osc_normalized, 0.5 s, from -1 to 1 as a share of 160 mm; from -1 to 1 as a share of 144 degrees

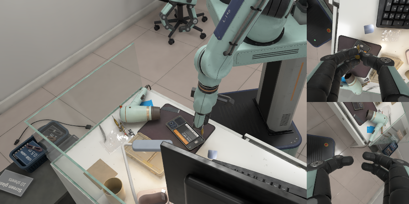R 378 79 225, 30 29 -91, 94 3 33, 20, tips 0 -22 158, 15 20 160, -15 20 160. L 354 487 111, 11 -10 -99, 43 90 -4, 0, tips 0 12 177, 15 -7 173, -15 -4 174. Camera 476 1134 886, 3 -71 -71, -99 7 -11

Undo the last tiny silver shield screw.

[0.000, 0.000, 0.000, 0.000, 0.000, 0.000, 0.73, 0.000, 0.000, 0.000, 0.000, 0.000, 0.000, 0.000, 0.000, 0.000, 0.013, -0.005, -0.044, 0.000, 0.000, 0.000, 1.00, 0.000, 0.000, 0.000, 0.000, 0.000, 0.000, 0.000, 0.000, 0.000]
